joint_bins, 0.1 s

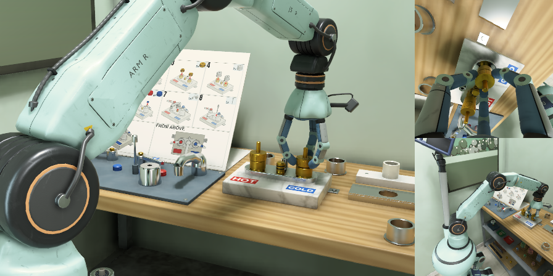R joints 11 32 71 2 67 167, 564 -108 66, -1 0 -100, -100 -4 1, 30, tips 0 -21 146, 21 12 146, -20 11 147. Torso joints 190. Base. Camera -411 -476 387, 82 51 -26, 53 -85 1

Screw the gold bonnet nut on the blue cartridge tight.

128 128 128 128 128 123 64 128 126 128 130 129 128 126 129 128 128 128 128 128
